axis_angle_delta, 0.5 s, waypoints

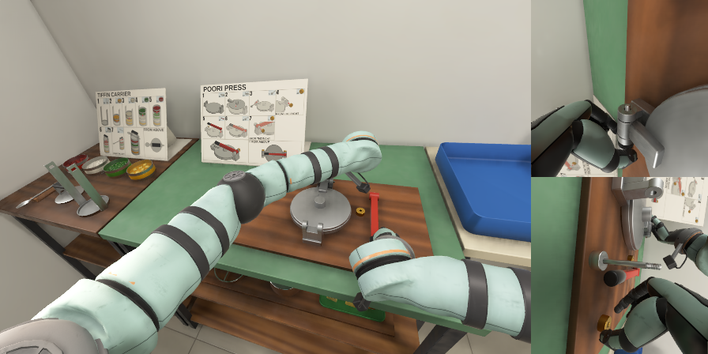R 553 15 34, 42 -55 -73, 80 60 0, 17, tips 13 19 105, 13 60 106, 5 37 62. L 700 274 44, -28 66 -70, -96 -22 17, 10, tips 13 -24 105, 13 -55 105, 6 -38 53. Base. Head 34 25. Camera 203 53 478, 62 51 -60, 55 -83 -14

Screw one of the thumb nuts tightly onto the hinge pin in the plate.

right position: 0.7 -0.8 -1.1; rotation: 0.42 -0.26 0.87 0.1; gripper: 0.0; thumb: 0.0 0.9 0.0; index: 0.0 -1.0 0.0; middle: 0.0 0.0 0.0
left position: 0.5 -2.6 2.7; rotation: -0.76 -0.62 0.17 16.6; gripper: 1.8; thumb: 0.0 0.5 0.0; index: 0.0 -0.5 0.0; middle: 0.0 0.1 0.5
base: 0.0 0.0 0.0
